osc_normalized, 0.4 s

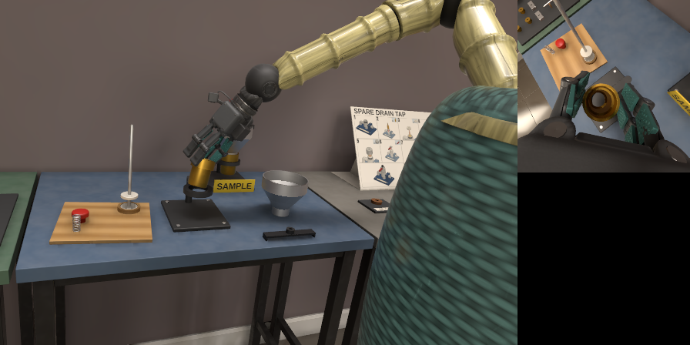R 726 1 939, 38 40 -83, 33 -90 -29, 57. Camera -60 537 1215, 70 -65 -30, -64 -75 13

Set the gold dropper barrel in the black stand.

[0.009, -0.024, -0.040, 0.000, 0.000, 0.000, 0.16]
